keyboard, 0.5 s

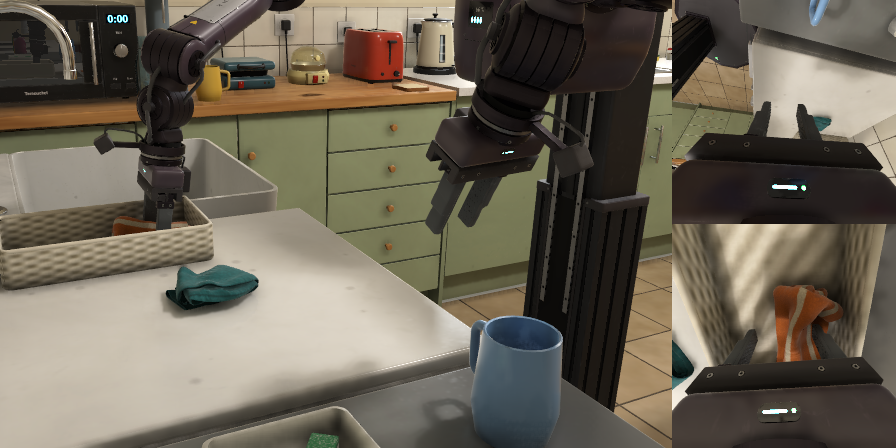R -282 385 1063, -13 99 -6, -43 0 90, 79. L 131 236 729, -24 90 36, -83 0 -55, 37. Base. Camera 1258, 1 32 95, 100 -2 0

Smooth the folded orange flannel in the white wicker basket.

R> d3 s7 x19
